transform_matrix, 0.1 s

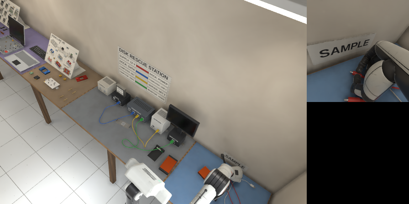R 822 14 -3, 24 25 -94, 74 -67 0, 0, tips 25 52 153, 27 77 155, 9 61 100, -14 57 89, -30 57 80. Base. Camera -243 -19 1550, 52 44 -73, 72 -69 11
matrix: 0.630 0.740 0.236 0.822 0.695 -0.673 0.255 0.014 0.347 0.004 -0.938 -0.003; gripper: 0.000; thumb: 0.025 0.052 0.153; index: 0.027 0.077 0.155; middle: 0.009 0.061 0.100; ring: -0.014 0.057 0.089; little: -0.030 0.057 0.080
base: 0.000 0.000 0.000

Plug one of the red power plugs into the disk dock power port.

matrix: 0.621 0.740 0.258 0.822 0.695 -0.673 0.255 0.014 0.362 0.021 -0.932 0.011; thumb: 0.028 0.074 0.141; index: 0.031 0.055 0.142; middle: 0.009 0.061 0.096; ring: -0.014 0.058 0.085; little: -0.030 0.058 0.077
